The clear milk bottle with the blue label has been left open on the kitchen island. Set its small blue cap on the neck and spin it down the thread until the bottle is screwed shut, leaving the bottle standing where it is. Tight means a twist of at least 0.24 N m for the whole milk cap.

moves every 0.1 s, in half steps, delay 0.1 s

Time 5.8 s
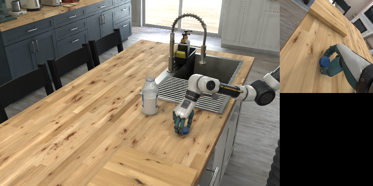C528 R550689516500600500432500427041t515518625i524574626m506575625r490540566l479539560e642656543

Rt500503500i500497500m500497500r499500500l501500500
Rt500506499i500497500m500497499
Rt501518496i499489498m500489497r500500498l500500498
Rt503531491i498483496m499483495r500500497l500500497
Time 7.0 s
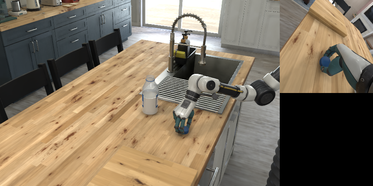C528 R550688516500600500432500427037t515521624i524572625m505573625r490540559l478540553e642656543

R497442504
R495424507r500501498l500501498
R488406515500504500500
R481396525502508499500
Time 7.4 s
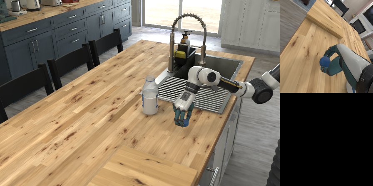C528 R548674518500600500431500428037t515521624i524572625m505573625r490542556l478541551e638653544

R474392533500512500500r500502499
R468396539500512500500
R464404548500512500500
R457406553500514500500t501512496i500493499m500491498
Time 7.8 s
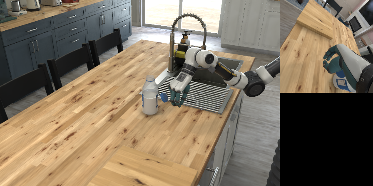C528 R542654526500600500425500434000t517549616i522558621m505558620r490543555l478541551e628644548

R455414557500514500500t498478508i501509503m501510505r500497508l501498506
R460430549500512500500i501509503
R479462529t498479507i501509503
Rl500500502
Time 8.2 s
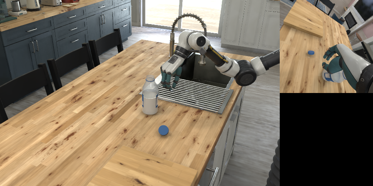C528 R534642536500600500420500440023t515529624i523567625m506567625r490540563l479539556e620633552

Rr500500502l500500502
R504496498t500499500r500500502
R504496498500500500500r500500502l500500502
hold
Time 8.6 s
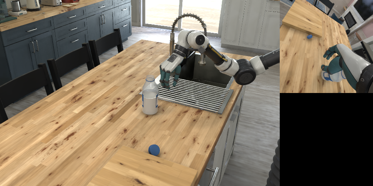C528 R534642536500600500420500439027t515526624i524568625m506568625r490540565l479539558e620633552

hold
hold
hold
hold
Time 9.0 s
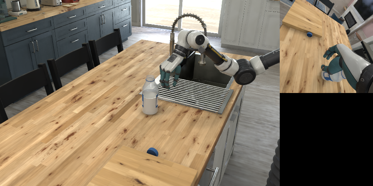C528 R534642536500600500420500440027t515526624i524568625m506568625r490540566l478539559e620633552

Rt500496501i500506501m500496498
Rt500485502i498518502m499484486
Rt500472501i497529501m499477469
Rt501470499i495529498m500481458
Rt500475496i494520496m501492465
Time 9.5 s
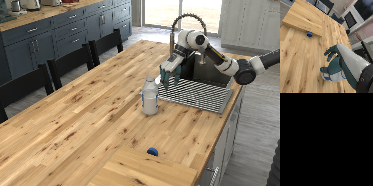C528 R534642536500600500420500440048t515506627i522591628m505548603r490540566l478539559e620633552

Ri494510497m501498483
Rm500499494
Rm500500497
R503496496
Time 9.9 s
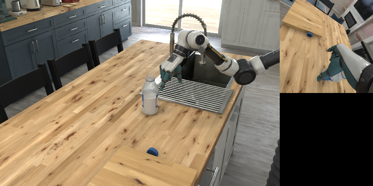C528 R534642536500600500420500440071t515488623i515605624m506543577r490540566l478539559e620633552

R498494483498506501500
R493492465496514500500
R488490446493524499500
R487490435493532499500
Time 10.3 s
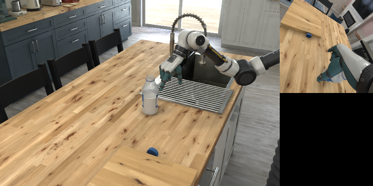C528 R533641531500600498417499445071t515487623i515604624m506544575r490540566l478539559e620633546

R486490433491536500500
R487490435489538501500
R487490439489540501500
R488490441491540500500t500511502i500495501
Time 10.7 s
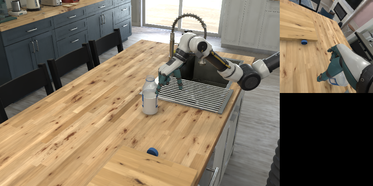C528 R529640517499599490404496471071t515487623i515604624m506544575r490540566l478539559e620633533

R489492443491538500500t500517502i500488501
R489492443488538499500i500488501
R489492443488538499500t500505500
R489490443489538501500t500503500i500499499
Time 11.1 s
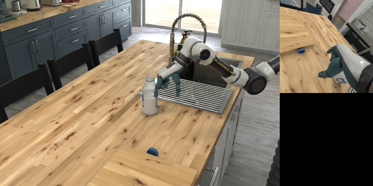C528 R526639507497599484400496494049t515503625i515591626m506544575r490540566l478539559e621631522

R489492443491540500500t500504500
R488490441489540501500t500511500i500494500m500500498r500500499l501500499
R489490438489540501500t500504500i500496500m500500499r499500500l501500500
R488490437489538501500t500497500i500499500r500500501l500500501
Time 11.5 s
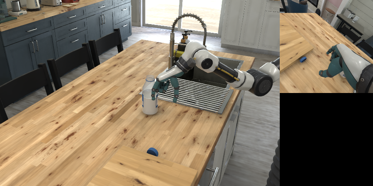C528 R523638495491597478402496522042t515509625i515588626m506544574r490540565l479539559e622627511

R487490435490538498500m500500501r500500501
R486490433491536500500
R488490441493528499500i500501500
R493492454494520501500
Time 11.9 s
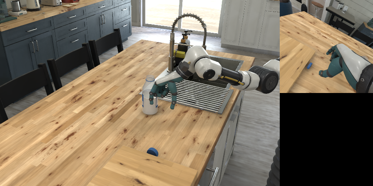C528 R519636482486596475411499545047t515505625i515589625m506544574r490540566l478539560e621617503

R498494474
R501496488498504501500
hold
hold
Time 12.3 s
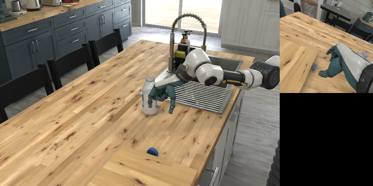C528 R518636477484595473414500551047t515504625i515589625m506544574r490540566l478539560e621613501

hold
R504500498
R504510498e498512501
R504524500e498526501
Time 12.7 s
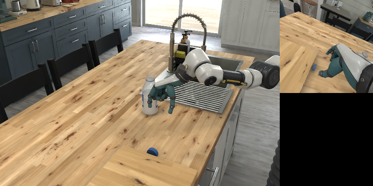C528 R518637478484595473414500551047t515504625i515589625m506544574r490540566l478539560e621614501

R504540500e498542501
R502548499e498548501
R504554498e498552501
R504546498e497548499
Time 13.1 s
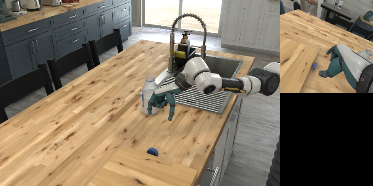C528 R518647478484595473414500551047t515504625i515589625m506544574r490540566l478539560e621624501

R504532498e497542499
R504534498e496542500
R504536498e496542500
R504534498e495542498
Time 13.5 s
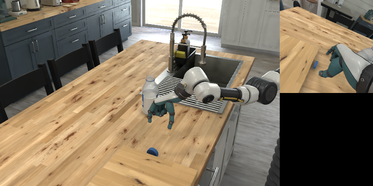C528 R518656478484595473414500551047t515504625i515589625m506544574r490540566l478539560e621633501

R502534499e495544498
R502536499e495546498
R504538498e495548498
R504534498e496548497
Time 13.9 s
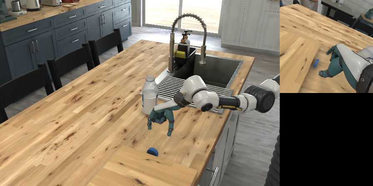C528 R518664478484595473414500551047t515504625i515589625m506544574r490540566l478539560e621643501

R504536500e495550498
R504532500e494548496
R504524498e494544496
R504508498e494526496
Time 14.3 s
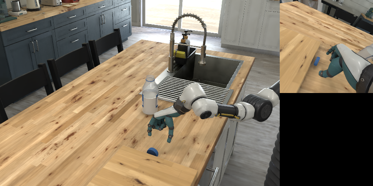C528 R518671478484595473414500551047t515504625i515589625m506544574r490540566l478539560e620653500

Re495508498
hold
hold
hold
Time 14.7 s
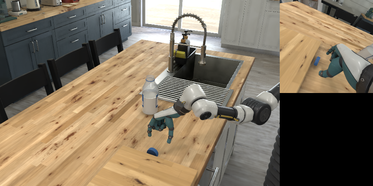C528 R518671478484595473414500551047t515504625i515589625m506544574r490540566l478539560e620654500

R502500499
R499500498t500504500i500496500
R495506494
R490514489t500499500i500499500
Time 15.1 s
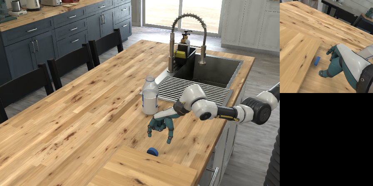C528 R518671477484595473414500551043t515507625i515586625m506544574r490540566l478539560e619653500

R486524485t500504500i500495500m500500499r500500499l501500499
R482532482500502500500t500499500i500499500m501500500r499500500
R485536483t500505500i500495500m500500499r500500499
R486536485t500501500i500502500m500500501r500500501l500500501
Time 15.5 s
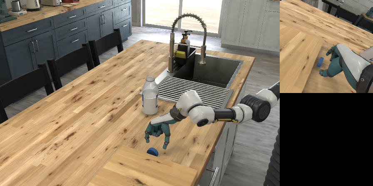C528 R514678474484595474415500552041t515508625i515583625m507544574r490540566l479539559e618649499

R490534489
R495530494t500499500
R501524497
R504518498i500499500
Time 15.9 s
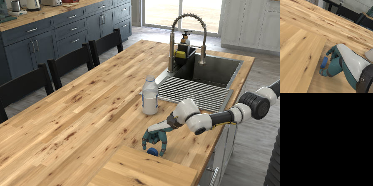C528 R512685473484595473415500552041t515508625i515585625m506544575r490540567l479539560e617647500

R504510500t500505500i500495500m500500498r500500498l500500499
R504506500t500504500i500496500m500500499r500500499
Rt500499500i500499500
Rt500504500i500495500
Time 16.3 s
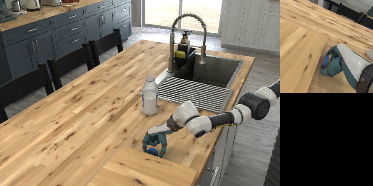C528 R512686473484595474415500552036t515512625i515581625m506544574r490540565l479539559e617648500

Rt500499500i500499500m500500501
Rt500505500i500494500m500500499r500500499l500500499
Rt500505500i500493500m500500501r500500501l500500501
Rt500511500i500489500l500500501
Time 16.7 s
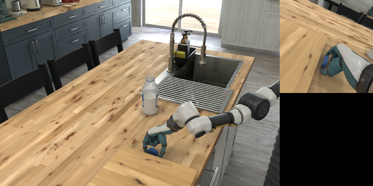C528 R512686473484595474415500552030t515514625i515576626m506544573r490540565l478539559e617648500

Rt500511500i500494500m500500501r500500501
Rt500500499i500498499
Rt501503499i501493499m500500498r500500498l501500499
Rt500506499i501489498m500500497r500500497l501500497
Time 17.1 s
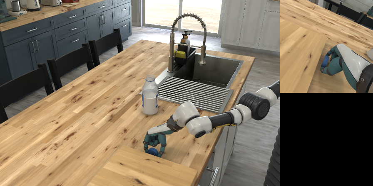C528 R512686473484595474415500552027t515516624i515573625m506544573r490540565l479539559e617648500

Rt501508499i501491499m500500497
Rt501511498i501491498m500500497r500500497l501500497
Rm500500497r500500497l501500497
Rm500500497
